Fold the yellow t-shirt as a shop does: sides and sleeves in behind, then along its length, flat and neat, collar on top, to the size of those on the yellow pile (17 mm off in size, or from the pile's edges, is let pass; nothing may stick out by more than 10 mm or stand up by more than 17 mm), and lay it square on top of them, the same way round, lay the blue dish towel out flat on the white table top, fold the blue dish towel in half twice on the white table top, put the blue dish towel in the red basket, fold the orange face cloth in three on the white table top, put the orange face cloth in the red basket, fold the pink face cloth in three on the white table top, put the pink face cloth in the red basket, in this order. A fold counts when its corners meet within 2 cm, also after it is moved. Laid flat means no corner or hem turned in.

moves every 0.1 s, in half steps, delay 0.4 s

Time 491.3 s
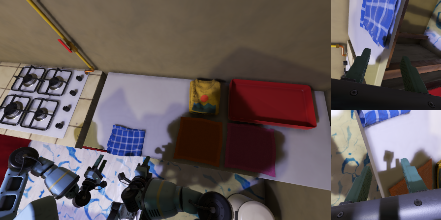C569 R459706256510577563512436576050e526639219 L388721262514544589493590456050e327660255

L503506528500502500496e473516486
L503502523e482514487
L502502516500500500500e486510492
Le494506495
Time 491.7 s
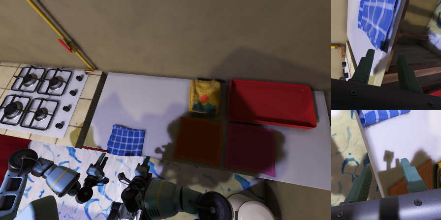C569 R459706256510577563512436576050e526639219 L389724266514544589493590457036e324664253

L501500503
hold
hold
hold
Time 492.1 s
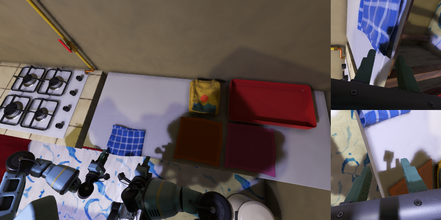C569 R459706256510577563512436576050e526639219 L389725271514544589493590457034e319667251

L500500500500500500494
hold
L500500500500500500494
hold
L500500500500500500494
hold
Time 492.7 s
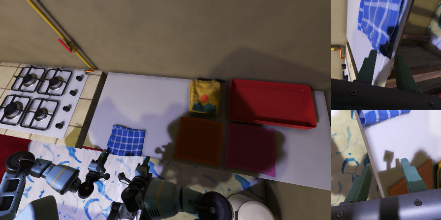C569 R459706256510577563512436576050e526639219 L389725271515544589493590457028e319667251

L500500500500500500494
hold
L500500500500500500496
hold
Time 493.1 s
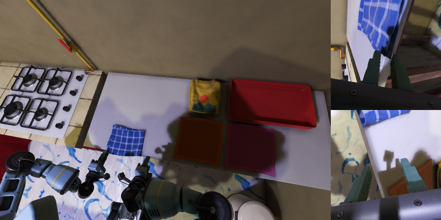C569 R459706256510577563512436576050e526639219 L389725271515544589493590457018e319667251

L500500500500500500497
hold
hold
hold
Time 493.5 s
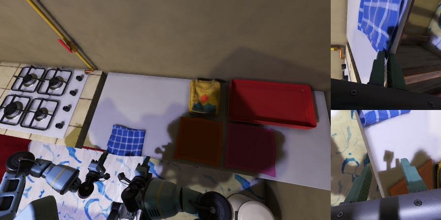C569 R459706256510577563512436576050e526639219 L389725271515544589493590457006e319667251

L500500500500500500497
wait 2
L501488503500500500504
L500476504
L500464509
L503456512
L505454518
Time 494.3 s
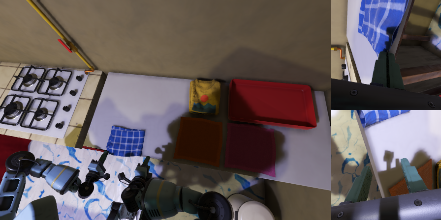C569 R459706256510577563512436576050e526639219 L389724271515544589493590457002e319667251

L504454520497500501500e495462506
L504456521e495460506
L505456522496500500500
L506456525
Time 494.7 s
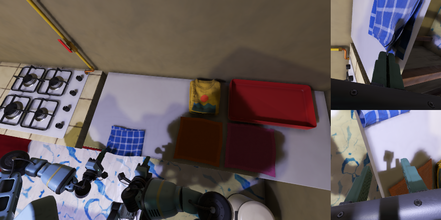C569 R459706256510577563512436576050e526639219 L390716273515544589493590457002e317663251

L506456525497500501500
L505458524497500501500
L505458524496500500500
L506458525e496464500
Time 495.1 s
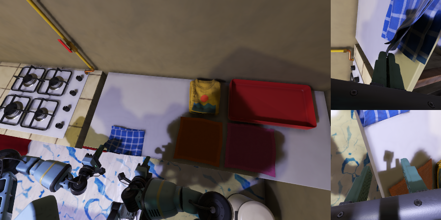C569 R459706256510577563512436576050e526639219 L391707277514546587492589454002e315655252

L506458525497500501500e496464500
L504468520497500501500e498472499
L502478514
L499490506
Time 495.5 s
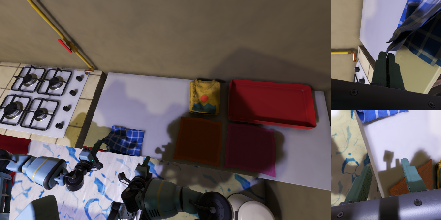C569 R459706256510577563512436576050e526639219 L392697283514548586492587452002e313648252

L499496502
hold
hold
hold
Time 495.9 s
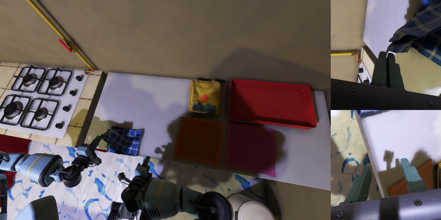C569 R459706256510577563512436576050e526639219 L393691286514550586492587451002e313642252

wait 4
R505494504500500504494 L504484506
R507486510500500511500 L509468513498500499500
R511476514499498517494 L516450523
R514472517498498519500 L519438526497500501500
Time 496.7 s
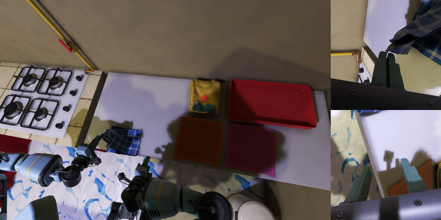C569 R459706256510577563512436576050e526639219 L393691286514550586492587451002e312642252

R513470519497500521496 L521432527497500501500e513456501
R513470519497500521500 L520432529e515454500
R513470519498498523500 L520432529498500499500
R511468520498496523500 L519430526497500501500
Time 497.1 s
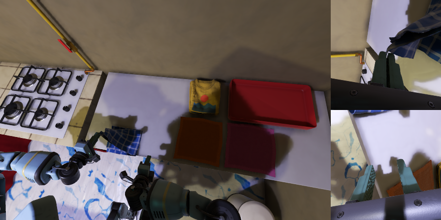C569 R461702258503578563517438576038e531638214 L395683290514550585492586450002e313638252

R511472518496494524500 L518432523497500501500
R509470519497492525500 L518428523498500499500
R509472519498490528500 L517428521498500499500e513460495
R506472520498488530500 L515430520497500501500
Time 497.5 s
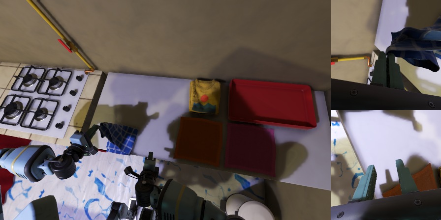C569 R463696262489578562526443577034e539636204 L400668296514552584492585449002e316629252

R504472520496486529500 L514432517497500501500
R503474517496486529500 L513434515
R503474517498486530500 L509434513498500499500
R503476517498486530500 L510436511497500501500
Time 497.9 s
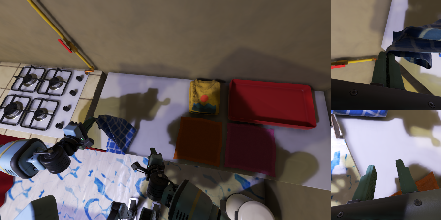C569 R465689266470575559532450580034e545636194 L403653301514553583491585447002e318622251

R502476516496486529500 L510434511497500501500e518464490
R501474518496486529500 L508432510
R498474519495488531500 L507428508498500499500
R494474517493488530500e499520506 L507426508
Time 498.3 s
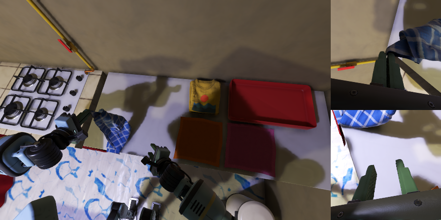C569 R466683270448567553533459585034e548636188 L406639304514555582491583446002e322615250

R493476516492490527500e493518515 L507426508
R493476516492492527500e493522516 L506424505
R491476516492494527500 L505422504500498500500
R489480515491494525500 L504428502
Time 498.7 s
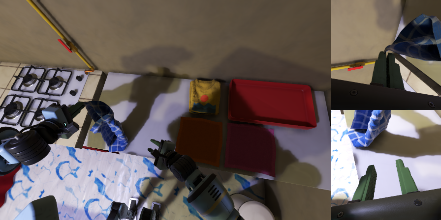C569 R466678274430555545533469589034e548640187 L408624306514557581491582444002e325608249

R487476518492496523500 L504420502500500500500
R487480518488498521500 L502424501
R487480518488498521500e489526519 L503424499
R488480517488498521500e487534518 L503426499e533480491
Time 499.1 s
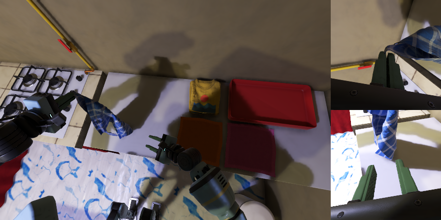C569 R465673277419544539533480592034e547645190 L409610307513557581491582444002e330601246

R491486511492498518500e489532515 L503442499
R494488508494500513500e491522509 L502460501
R496494505e496510505 L499480502
R499496502499500502500
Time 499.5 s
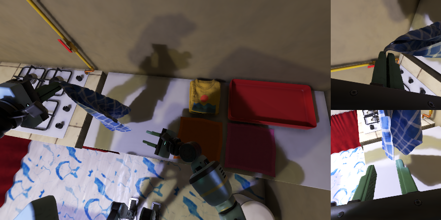C569 R462668282412533534533492594034e545649194 L409593307513557581491582443002e336595243

hold
hold
hold
hold
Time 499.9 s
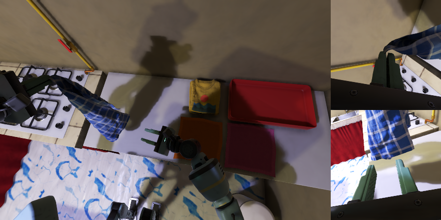C569 R461666283409526531533500595034e543654196 L410584307513557581491582444002e340592242

hold
hold
hold
hold
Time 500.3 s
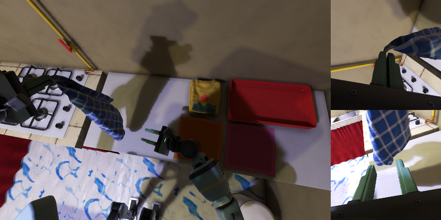C569 R461666283409526531532500595034e543654196 L410584307513557581491582444002e340592242

hold
hold
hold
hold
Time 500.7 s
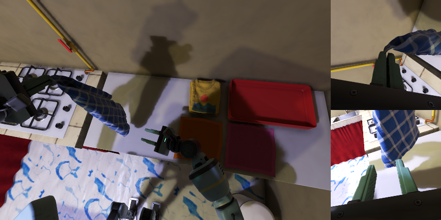C569 R461666283409526531532500595034e543654196 L410584307513557581491582444002e340592242

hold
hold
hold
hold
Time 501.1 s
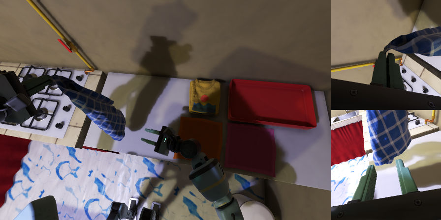C569 R461666283409526531532500595034e543654196 L410584307513557581491582444002e340592242

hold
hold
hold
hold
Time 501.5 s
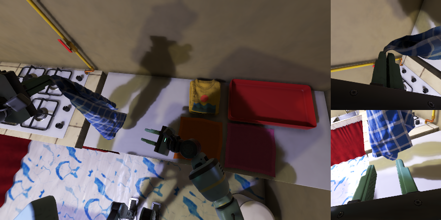C569 R461666283409526531532500595034e543654196 L410584307513557581491582444002e340592242

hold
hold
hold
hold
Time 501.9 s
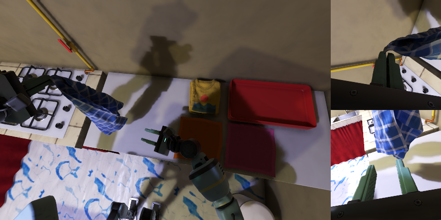C569 R461666283409526531532500595034e543654196 L410584307513557581491582444002e340592242

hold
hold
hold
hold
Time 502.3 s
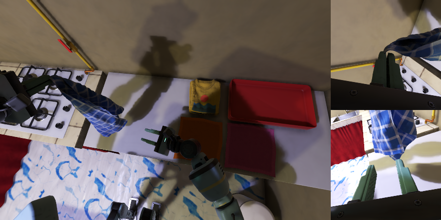C569 R461666283409526531532500595034e543654196 L410584307513557581491582444002e340592242

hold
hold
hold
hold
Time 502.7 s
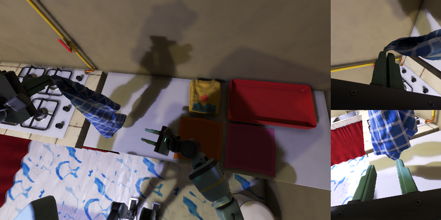C569 R461666283409526531532500595034e543654196 L410584307513557581491582444002e340592242

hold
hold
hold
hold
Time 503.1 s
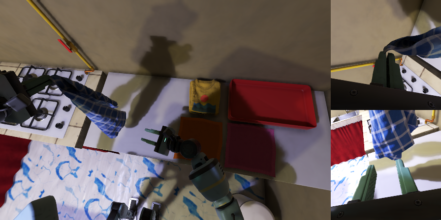C569 R461666283409526531532500595034e543654196 L410584307513557581491582444002e340592242

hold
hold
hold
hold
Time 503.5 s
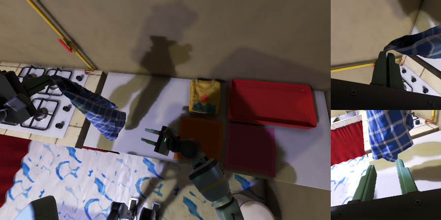C569 R461666283409526531532500595034e543654196 L410584307513557581491582444002e340592242

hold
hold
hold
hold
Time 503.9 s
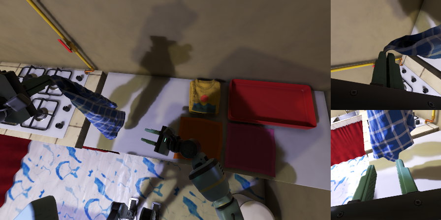C569 R461666283409526531532500595034e543654196 L410584307513557581491582444002e340592242

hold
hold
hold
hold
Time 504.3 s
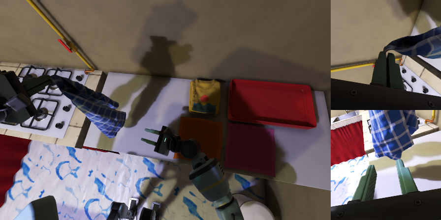C569 R461666283409526531532500595034e543654196 L410584307513557581491582444002e340592242

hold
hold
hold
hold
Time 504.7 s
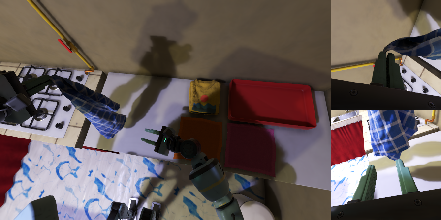C569 R461666283409526531532500595034e543654196 L410584307513557581491582444002e340592242

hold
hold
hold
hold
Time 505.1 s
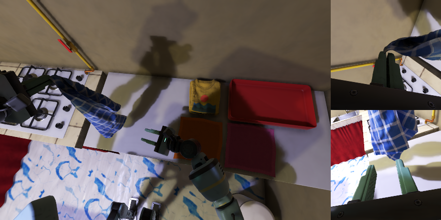C569 R461666283409526531532500595034e543654196 L410584307513557581491582444002e340592242

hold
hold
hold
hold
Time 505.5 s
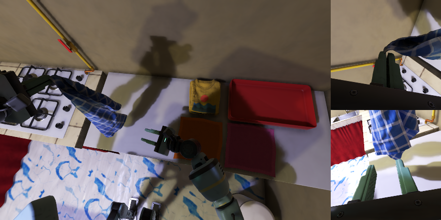C569 R461666283409526531532500595034e543654196 L410584307513557581491582444002e340592242

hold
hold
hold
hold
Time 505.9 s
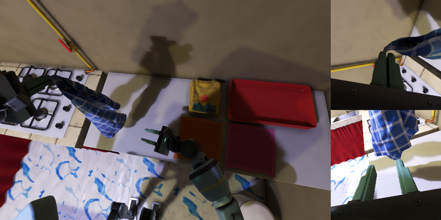C569 R461666283409526531532500595034e543654196 L410584307513557581491582444002e340592242

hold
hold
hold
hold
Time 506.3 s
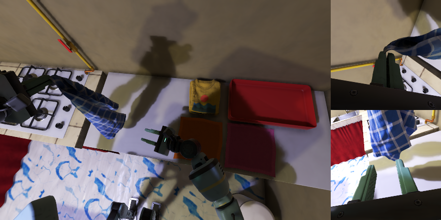C569 R461666283409526531532500595034e543654196 L410584307513557581491582444002e340592242

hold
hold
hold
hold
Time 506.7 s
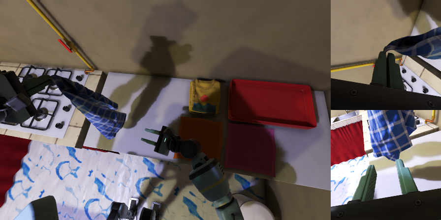C569 R461666283409526531532500595034e543654196 L410584307513557581491582444002e340592242

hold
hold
R497502501500498500496 L501500498500506500500
R496504500 L501500498500512500500
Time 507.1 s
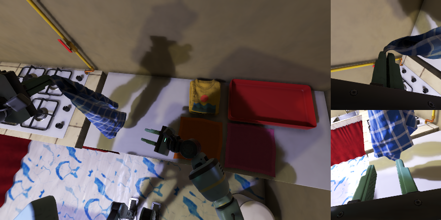C569 R461666283409526531532500595034e543654196 L410584307513557581491582444002e340592242

R494506499500496500500e495514506 L498500499500520500500
R492508499500494500500e492520507 L498502499498526499500
R492510499500494500500e492520507 L501502498498528499500
R494508499500494500500e492516507 L501500498500528500500
R494508499500496500500e492516507 L501504498500528500500
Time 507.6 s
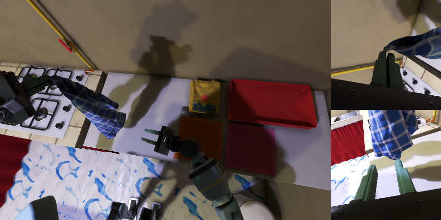C569 R460666283408526530531500595030e543654197 L410584306518557580487582444002e339593242

R493508501500496500500e492514507 L499502497500526500500
R491508500500494500500 L500502496500526500500
R492510499500494500500 L500502496500528500500
R492508499500494500500 L500502496500528500500
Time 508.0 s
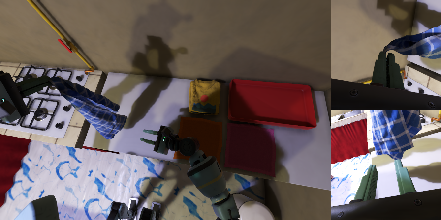C569 R459668283407526526527500596030e541658198 L410584306532557575478582447002e333597244

R494508499500494500500 L499502497500526500500
R493508501500494500500 L499500497500528500500
R491508500500494500500 L500502496500528500500
R489508500500496500500 L500502496500526500500
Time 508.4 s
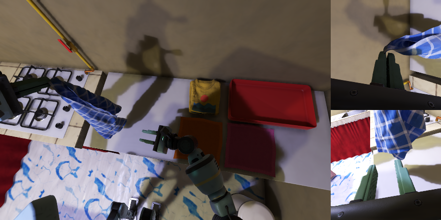C569 R457670283406526522523500597030e539661200 L410584305548557566466582454002e328601245

R489508500500496500500 L499502497500526500500
R489508500500494500500 L499502497500528500500
R489508500500494500500 L500502496500528500500
R488508501500494500500 L502504496500526500500
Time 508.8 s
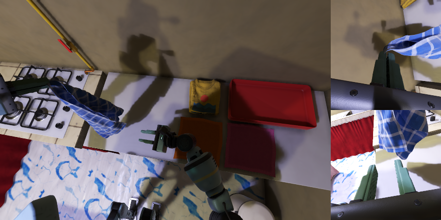C569 R455672283405526518519500598030e538662202 L410585304561557555457582462002e326605247

R488508501500494500500 L502502496500526500500
R488508501500494500500 L500502496500528500500
R487506501500494500500 L500502496500528500500
R487506501500494500500 L499502497500526500500e514500504
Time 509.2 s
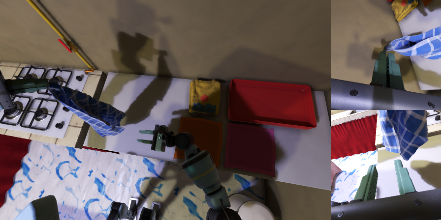C569 R453674283405526515515500599030e536663204 L410585303571557542450582471002e326608249

R487508501500494500500 L499502497500526500500
R487508501500494500500e483516512 L500502496500526500500
R488508501500494500500 L500504496500526500500
R490506502500496500500 L497502497500522500500
